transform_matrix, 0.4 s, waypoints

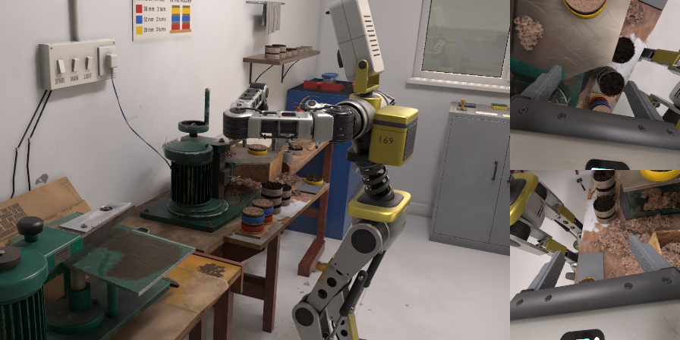R 356 -268 962, -22 81 -55, 96 26 1, 100. L 396 50 1014, 5 -25 -97, -98 -20 0, 99. Base. Camera -474 1751 1518, 44 -85 -30, -88 -47 5
right matrix: -0.150 0.964 -0.218 0.356 0.530 0.265 0.806 -0.268 0.835 0.005 -0.551 0.962; gripper: 0.100
left matrix: 0.196 -0.980 0.047 0.396 -0.947 -0.201 -0.249 0.050 0.254 0.004 -0.967 1.014; gripper: 0.099
base: 0.000 0.000 0.000

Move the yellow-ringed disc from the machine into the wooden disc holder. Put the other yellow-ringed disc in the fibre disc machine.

right matrix: -0.206 0.963 -0.176 0.320 0.737 0.271 0.619 -0.341 0.644 -0.002 -0.765 0.867
left matrix: 0.446 -0.887 0.121 0.451 -0.857 -0.462 -0.227 -0.065 0.258 -0.003 -0.966 1.025
base: 0.000 0.000 -0.001
